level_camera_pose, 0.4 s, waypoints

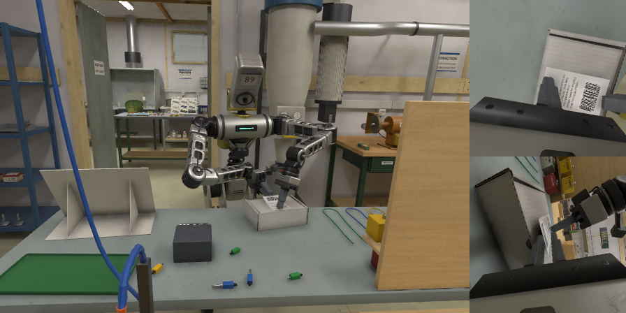R 159 454 1133, 45 24 -86, 7 -97 -23, 14. L 188 459 1033, -28 93 -26, -30 17 94, 0. Base. Camera 550, 1 25 97, 100 -2 0
R540613533545524414507403477014 L547615508472593474470517594000 B500500500

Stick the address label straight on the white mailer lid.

R539613535544524414507403477013 L547616508472593475471517594000
